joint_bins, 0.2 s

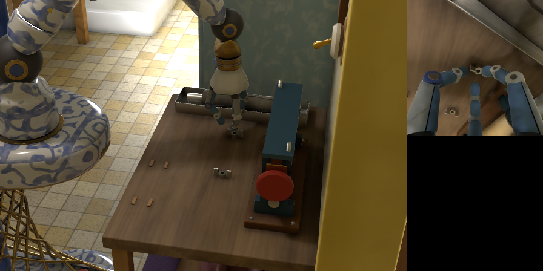R joints -28 34 -6 103 4 40 21, 499 186 45, 5 1 -100, 100 -2 5, 28, tips 0 -22 146, 19 11 147, -19 11 146. Torso joints 473. Base. Camera 726 -1081 840, -19 82 -55, 97 22 0

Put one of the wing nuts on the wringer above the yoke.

127 129 128 134 129 121 130 51 128 128 128 128 128 128 128 128 128 128 128 128 128
